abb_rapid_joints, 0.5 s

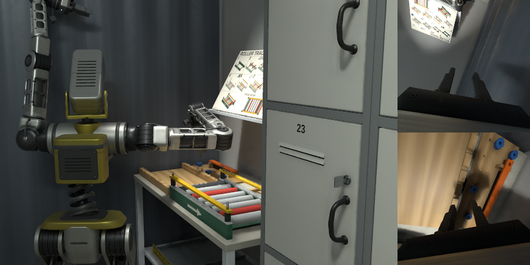R joints 63 81 -46 108 -99 102 -34, 400 -438 130, 17 -11 -98, 82 -54 20, 36. L joints 168 -7 129 18 111 102 163, 312 43 757, 40 -87 -28, 88 45 -13, 41. Torso joints 356. Camera -1613 -412 551, 99 -1 -16, -1 -100 -1
T_ROB_R: MoveAbsJ [63.0,81.2,-45.6,107.8,-98.6,101.8,-33.9], vmax, fine, tool0;
T_ROB_R: g_MoveTo 35.8;
T_ROB_L: MoveAbsJ [167.9,-6.7,128.9,18.0,111.3,102.1,162.9], vmax, fine, tool0;
T_ROB_L: g_MoveTo 40.7;
Set_torso [356.3];

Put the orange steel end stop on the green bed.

T_ROB_R: MoveAbsJ [67.2,61.1,-49.5,79.0,-110.3,105.3,-28.3], vmax, fine, tool0;
T_ROB_L: MoveAbsJ [167.9,-6.7,128.9,18.1,111.4,102.1,162.8], vmax, fine, tool0;
